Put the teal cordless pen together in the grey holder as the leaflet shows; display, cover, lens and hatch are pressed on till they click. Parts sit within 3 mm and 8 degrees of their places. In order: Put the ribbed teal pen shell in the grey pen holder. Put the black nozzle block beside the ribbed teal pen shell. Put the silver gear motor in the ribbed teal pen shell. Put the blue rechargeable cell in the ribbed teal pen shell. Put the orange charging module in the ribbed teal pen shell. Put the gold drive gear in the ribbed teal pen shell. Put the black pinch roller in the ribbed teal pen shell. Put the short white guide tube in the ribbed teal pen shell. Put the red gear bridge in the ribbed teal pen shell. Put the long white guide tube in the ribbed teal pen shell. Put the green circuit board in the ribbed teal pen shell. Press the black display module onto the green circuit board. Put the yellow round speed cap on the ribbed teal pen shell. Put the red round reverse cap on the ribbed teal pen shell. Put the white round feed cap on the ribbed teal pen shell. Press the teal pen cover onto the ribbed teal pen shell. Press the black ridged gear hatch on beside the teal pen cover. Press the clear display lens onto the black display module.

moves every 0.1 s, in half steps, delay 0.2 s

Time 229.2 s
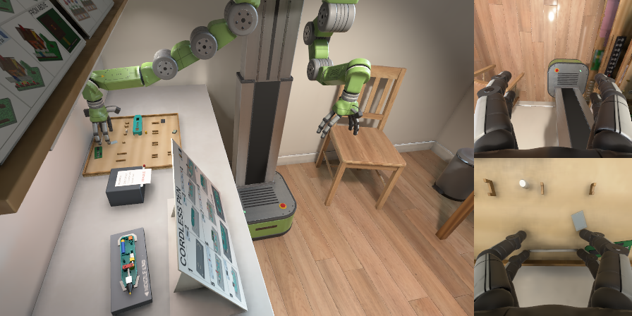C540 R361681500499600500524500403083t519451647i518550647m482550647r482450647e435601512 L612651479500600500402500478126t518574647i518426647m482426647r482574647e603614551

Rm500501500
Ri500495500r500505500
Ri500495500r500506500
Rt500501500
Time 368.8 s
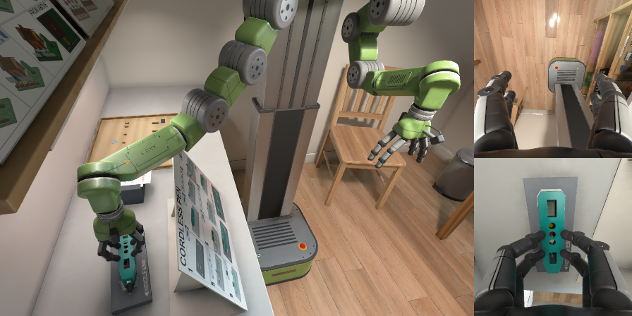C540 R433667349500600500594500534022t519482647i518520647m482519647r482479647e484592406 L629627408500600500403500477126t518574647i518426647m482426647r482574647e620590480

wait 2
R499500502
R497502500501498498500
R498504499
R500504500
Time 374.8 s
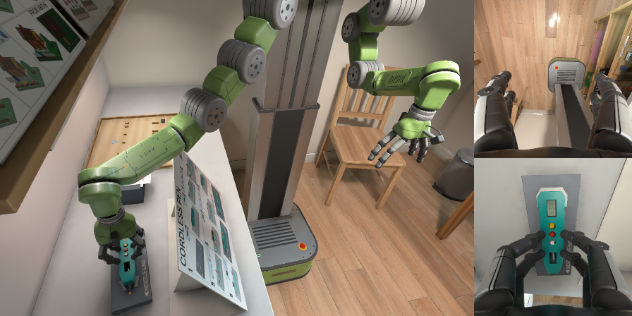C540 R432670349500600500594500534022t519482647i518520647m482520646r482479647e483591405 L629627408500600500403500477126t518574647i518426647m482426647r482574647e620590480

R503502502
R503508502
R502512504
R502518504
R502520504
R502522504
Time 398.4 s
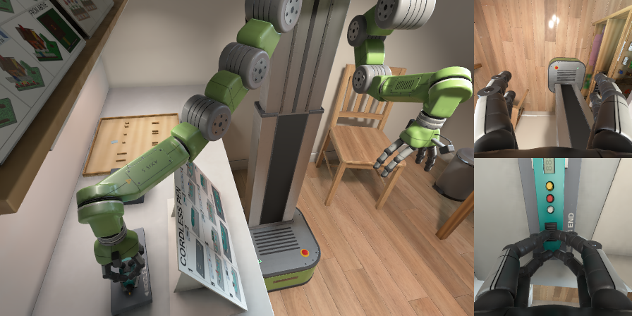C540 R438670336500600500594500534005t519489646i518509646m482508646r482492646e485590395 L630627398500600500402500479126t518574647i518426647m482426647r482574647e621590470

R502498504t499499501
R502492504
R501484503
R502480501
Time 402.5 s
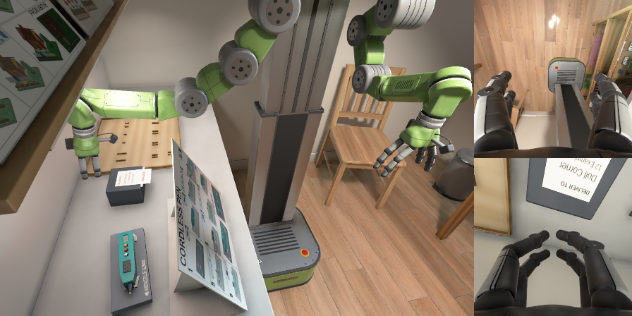C540 R386659414486599492548499412010t518487647i518513646m482513647r482487647e470596433 L630627398500600500402500479126t518574647i518426647m482426647r482574647e621590470

B470499501
B460499501
B452499501
B446499501
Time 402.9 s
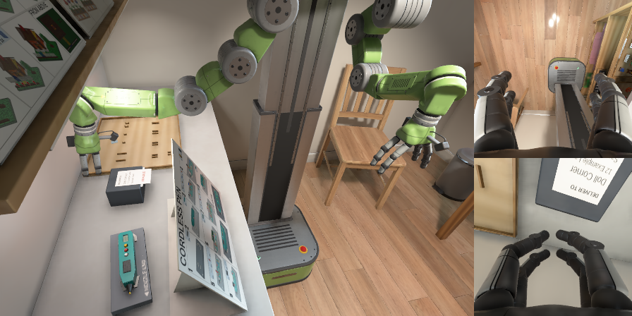C540 R385659417486599493548500412010t518487647i518513646m482513647r482487647e469596440 L629628402500600501402500479126t518574647i518426647m482426647r482574647e619590477

R502498501 B442499501
B439499501
B437499502
B437498502
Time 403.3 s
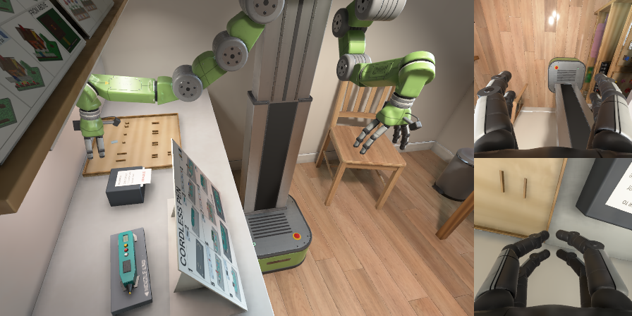C540 R379659442486599492548499412010t518487647i518513646m482513647r482487647e464596461 L623627427500600500402500478126t518574647i518426647m482426647r482574647e614590499

B440499501
B444499501
B449499501
B456499501
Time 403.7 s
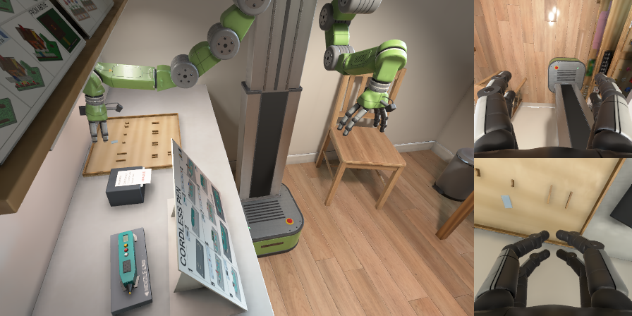C540 R373659466486599492548499413010t518487647i518513646m482513647r482487647e458596486 L617627453500600500402500478126t518574647i518426647m482426647r482574647e608590524

B465499501
B475499501
B485500500
hold
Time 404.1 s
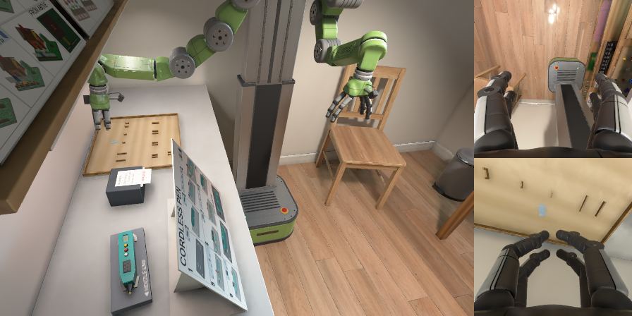C540 R369659485487599491549499413010t518487647i518513646m482513647r482487647e453596505 L613627472500600500403500478126t518574647i518426647m482426647r482574647e603590543

hold
hold
hold
hold
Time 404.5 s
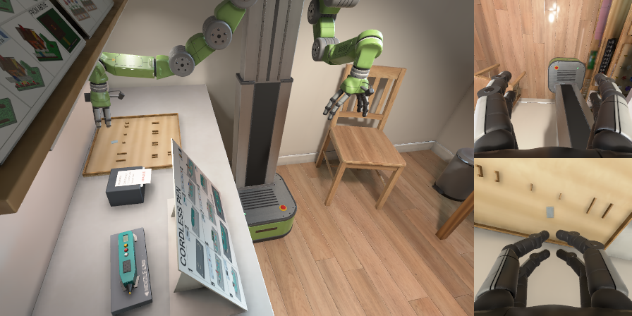C540 R368659488487599492549499413010t518487647i518513646m482513647r482487647e452596508 L612627475500600500403500478126t518574647i518426647m482426647r482574647e603590547

hold
R504522512
R507544517500502500500
R510554517
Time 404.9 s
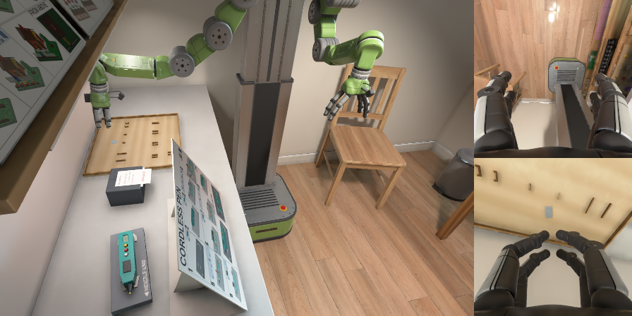C540 R368659488487599492549499413010t518487647i518513646m482513647r482487647e452596508 L612627475500600500403500478126t518574647i518426647m482426647r482574647e603590547

R506548512
R506540509
R503528507
R504514505
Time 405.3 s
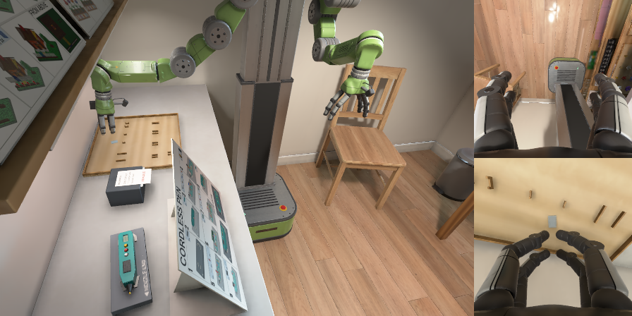C540 R369668491487599492548499412010t518487647i518513646m482513647r482487647e453598510 L612627475500600500403500478126t518574647i518426647m482426647r482574647e603590547

hold
R502498501
hold
hold
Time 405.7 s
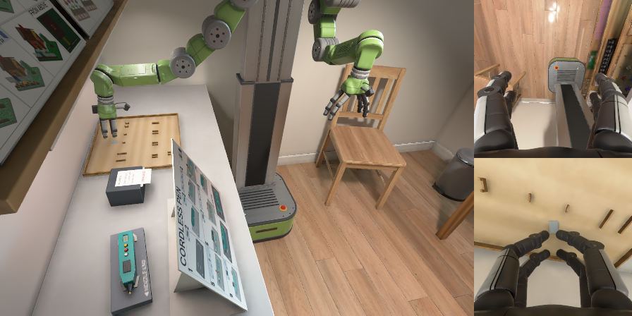C540 R370673492487599492548499412010t518487647i518513646m482513647r482487647e453598510 L612627475500600500403500478126t518574647i518426647m482426647r482574647e603590547

hold
R501508498
R499520494502500501500
R499524494
R498522496
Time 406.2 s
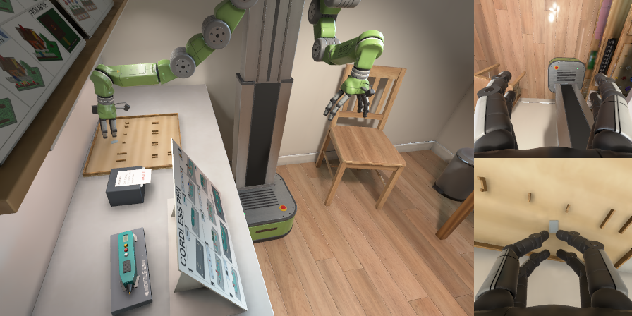C540 R369674491487599492548499412010t518487647i518513646m482513647r482487647e453598510 L612627475500600500403500478126t518574647i518426647m482426647r482574647e603590547

R499518497
R500512500
hold
R502500501
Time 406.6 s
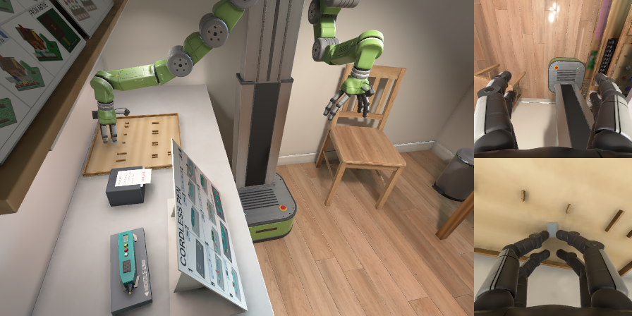C540 R369679490486599493548500412010t518487647i518513646m482513647r482487647e450596509 L612627475500600500403500478126t518574647i518426647m482426647r482574647e603590547

hold
hold
hold
R500500500
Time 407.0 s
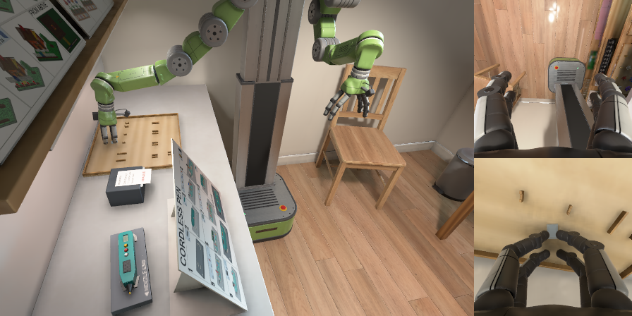C540 R369680490486599493548500412010t518487647i518513646m482513647r482487647e450596509 L612627475500600500403500478126t518574647i518426647m482426647r482574647e603590547

hold
R502502501
Rt501504500i500498500m500497500r500503500
R502502501t501501500i500501500m500495500r500505500
Rm500495500
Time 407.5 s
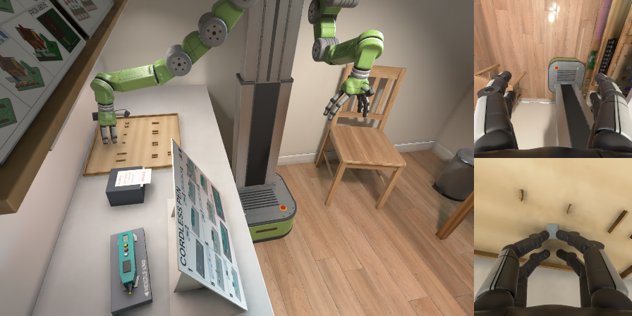C540 R368681490486599493548500412010t518487647i518513646m482513647r482487647e449595508 L612627475500600500403500478126t518574647i518426647m482426647r482574647e603590547

Rm500495500r500505500
Rm500495500r500505500
Rt500504498i500497499m500496498r500503498
Rt500507497i500492497m500493496r500507496
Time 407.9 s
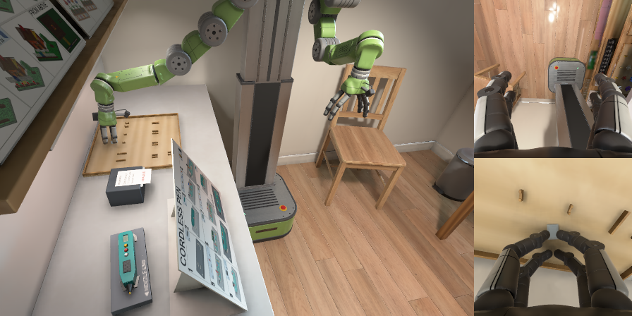C540 R368681490486599493548500412009t519488647i518513646m482508647r482492647e449595508 L612627475500600500403500478126t518574647i518426647m482426647r482574647e603590547

R503502499m500493496
hold
hold
hold
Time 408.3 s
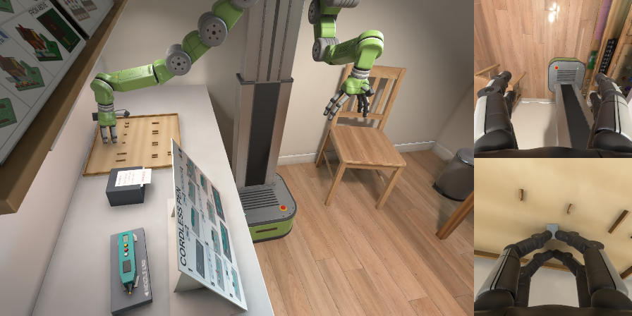C540 R368681490486599493548500412003t518492645i518511645m482506646r482494646e449595508 L612627475500600500403500478126t518574647i518426647m482426647r482574647e603590547

hold
R503502502
R503500502
R503498502
R502496501
R502492501
R502488501
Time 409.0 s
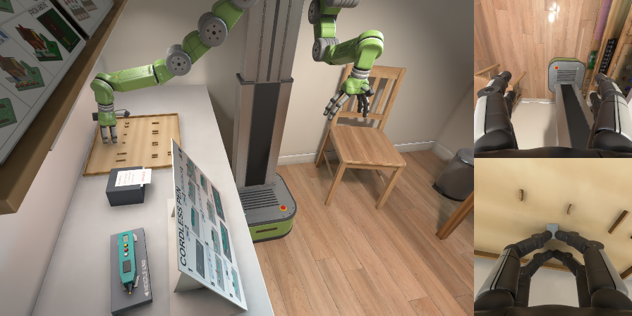C540 R368681490486599493548500412003t518492645i518511645m482506646r482494646e449595508 L612627475500600500403500478126t518574647i518426647m482426647r482574647e603590547

R503484499
R503476499
R502460501
R502446501500498500500
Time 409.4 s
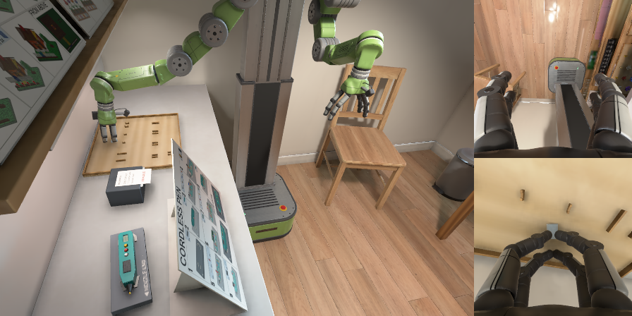C540 R368679490486599493548500412003t519492645i518511645m482506646r482494646e450596509 L612627475500600500403500478126t518574647i518426647m482426647r482574647e603590547

R502436501
R502436501
R502440501
R502448501
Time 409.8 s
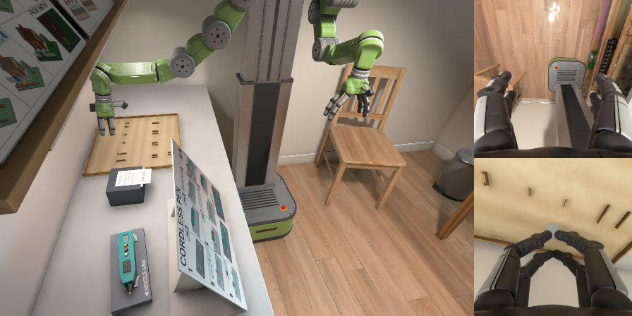C540 R368669490486599493549501413003t519492645i518511645m482506646r482494646e453598509 L612627475500600500403500478126t518574647i518426647m482426647r482574647e603590547

R502470501
hold
R502498501t500503499i500496499m500495498r500505498
Rt500501500i500498500m500497499r500503499
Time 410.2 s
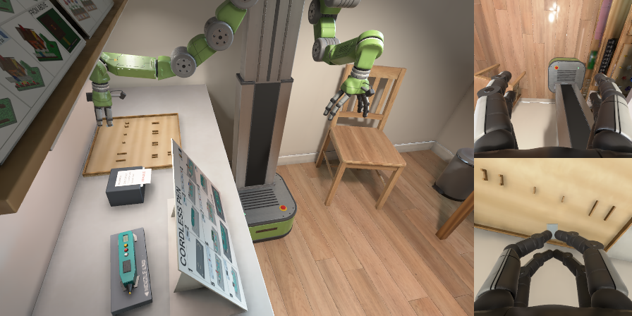C540 R369659490486599493549500413003t519492645i518511645m482506646r482494646e453597509 L612627475500600500403500478126t518574647i518426647m482426647r482574647e603590547

B501500500
B506500500
B517501499
B529501499
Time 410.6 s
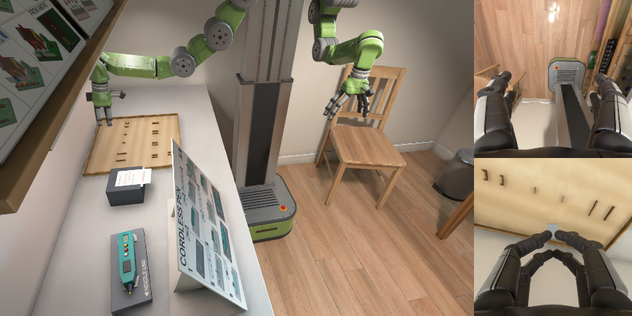C540 R368659490486599493549500413003t519491646i518510646m482506646r482493646e453597509 L612627475500600500403500478126t518574647i518426647m482426647r482574647e603590547

R504498491 B539501498
B547501498
B554502498
B557502498
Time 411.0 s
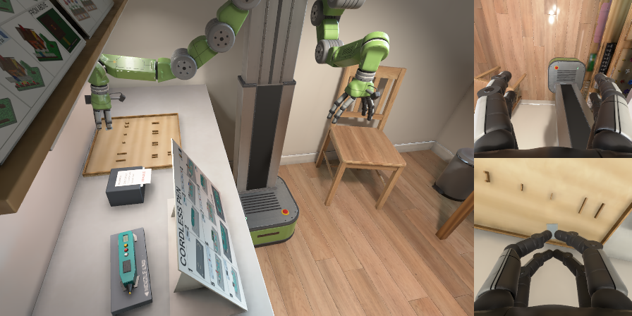C540 R371659481486599492548500412003t519491646i518510646m482506646r482493646e456597499 L614627466500600499402500478126t518574647i518426647m482426647r482574647e605590536

B556502498
B553501498
B547501498
B539501498
